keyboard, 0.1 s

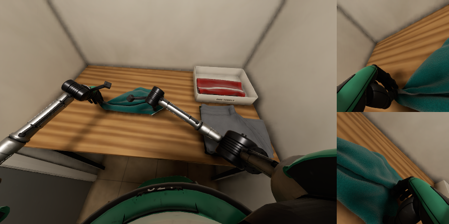R -73 501 418, -1 100 7, -7 -7 100, 47, tips 15 16 124, 21 78 125, 4 78 125, -12 79 122, -28 80 109. L -369 472 415, -4 100 6, 43 7 -90, 0, tips 15 -46 122, 21 -58 126, 5 -55 125, -13 -50 121, -28 -52 109. Base. Head -7 49. Camera 526, 1 81 59, 100 -1 0

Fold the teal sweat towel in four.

R> f2 x1
